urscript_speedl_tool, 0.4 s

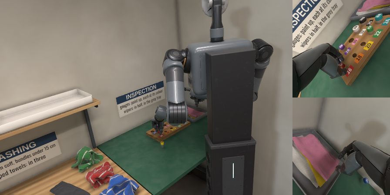R 323 658 1522, -6 99 10, 56 -5 83, 11, tips 17 27 124, 25 66 125, 6 43 74, -13 40 67. L -2 712 1265, -6 100 3, 31 5 -95, 27, tips 17 -25 124, 25 -68 124, 6 -68 125, -13 -40 66. Base. Camera 770, -4 34 94, 99 13 0

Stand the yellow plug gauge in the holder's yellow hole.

speedl(in_tool([0.000, 0.000, 0.000, 0.00, 0.00, 0.00]), a=5) # right
rq_move(224) # right
set_thumb([0.000, 0.000, 0.000]) # right
set_index([0.000, 0.000, 0.000]) # right
set_middle([0.000, 0.000, 0.000]) # right
set_ring([0.000, 0.000, 0.000]) # right
speedl(in_tool([-0.026, 0.077, -0.052, 0.00, 0.00, 0.00]), a=5) # left
rq_move(183) # left
set_thumb([0.000, 0.000, 0.000]) # left
set_index([0.000, 0.000, 0.000]) # left
set_middle([0.000, 0.000, 0.000]) # left
set_ring([0.000, 0.000, 0.000]) # left
set_base([0.000, 0.000, 0.000])
